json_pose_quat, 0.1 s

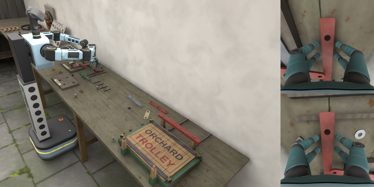R 527 -52 848, 0 -4 -100, -100 2 0, 38, tips 18 -27 131, 19 27 131, -19 27 131, -19 -27 131. L 530 129 842, 0 -3 -100, 100 -3 0, 38, tips 18 27 131, 19 -26 131, -19 -27 131, -19 27 132. Base. Camera -393 -1876 1797, 55 64 -53, 77 -63 3
{"right": {"position": [0.527, -0.052, 0.848], "rotation": [0.013, 0.700, -0.714, 0.013], "gripper": 0.038, "thumb": [0.018, -0.027, 0.131], "index": [0.019, 0.027, 0.131], "middle": [-0.019, 0.027, 0.131], "ring": [-0.019, -0.027, 0.131]}, "left": {"position": [0.530, 0.129, 0.842], "rotation": [0.011, 0.716, 0.698, -0.013], "gripper": 0.038, "thumb": [0.018, 0.027, 0.131], "index": [0.019, -0.026, 0.131], "middle": [-0.019, -0.027, 0.131], "ring": [-0.019, 0.027, 0.132]}, "base": [0.000, 0.000, 0.000]}

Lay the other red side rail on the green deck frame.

{"right": {"position": [0.527, -0.053, 0.846], "rotation": [0.012, 0.700, -0.714, 0.014], "middle": [-0.019, 0.028, 0.131], "ring": [-0.019, -0.027, 0.130]}, "left": {"position": [0.530, 0.129, 0.840], "rotation": [0.012, 0.716, 0.698, -0.013], "gripper": 0.037, "thumb": [0.018, 0.028, 0.131], "index": [0.019, -0.027, 0.131]}}
